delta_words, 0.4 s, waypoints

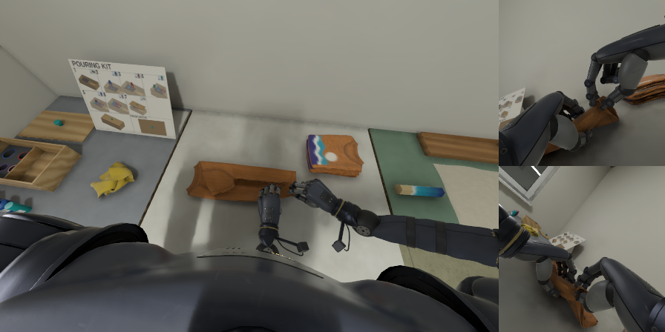R 156 562 213, -52 74 42, -58 -67 46, 0, tips 16 41 123, 24 56 125, 7 55 125, -10 43 56, -22 42 51. L 108 598 224, 30 65 70, 14 70 -70, 21, tips 15 -29 124, 21 -64 125, 4 -65 126, -13 -63 122, -28 -67 109. Base. Head 8 60. Camera 638, 0 87 50, 100 0 0

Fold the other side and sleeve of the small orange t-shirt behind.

R right 0t501511496i498493497m499494497r500500500l500500500 L right 1 down 1 near 4 close 14t500493500i500508500m500509500r500507500l500508500 B500500500 E501500
